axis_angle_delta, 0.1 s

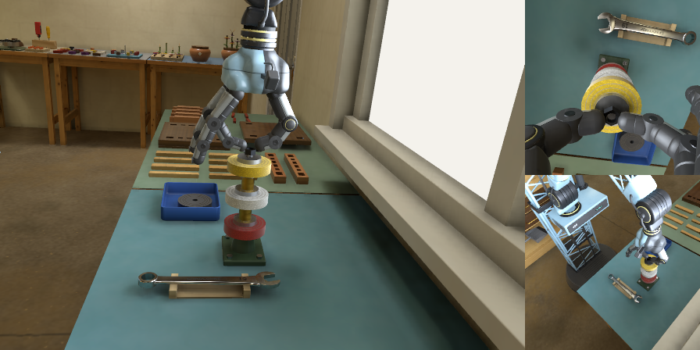R 699 0 215, -1 0 -100, -99 -11 1, 13, tips 0 -20 158, 30 95 176, 0 16 160, -30 95 176. Camera 617 -749 441, 14 93 -34, 99 -12 8

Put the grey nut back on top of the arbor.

position: 0.2 0.0 -0.2; rotation: 0.00 0.00 1.00 3.0; gripper: 1.7; thumb: 0.0 -0.2 0.0; index: 0.0 0.0 0.0; middle: 0.0 0.1 0.0; ring: 0.0 0.0 -0.1
